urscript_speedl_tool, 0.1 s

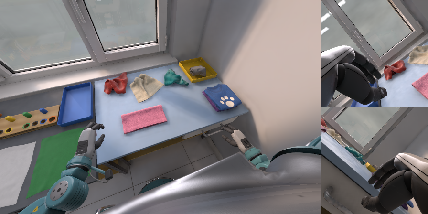R 340 593 252, -24 74 63, -26 -67 70, 28, tips 15 25 124, 21 68 125, 4 69 125. L -249 460 198, -4 77 64, 17 63 -75, 20, tips 15 -29 124, 21 -64 125, 4 -64 125. Base. Head -20 54. Camera 1308, 0 81 58, 100 0 0

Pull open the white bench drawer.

speedl(in_tool([-0.027, -0.070, 0.085, 0.00, 0.00, 0.00]), a=5) # right
rq_move(179) # right
set_thumb([0.000, 0.000, 0.000]) # right
set_index([0.000, 0.000, 0.000]) # right
set_middle([0.000, 0.000, 0.000]) # right
speedl(in_tool([0.000, 0.000, 0.000, 0.00, 0.00, 0.00]), a=5) # left
rq_move(200) # left
set_thumb([0.000, 0.000, 0.000]) # left
set_index([0.000, 0.000, 0.000]) # left
set_middle([0.000, 0.000, 0.000]) # left
set_base([0.000, 0.000, 0.00])
set_head([0.00, 0.00])
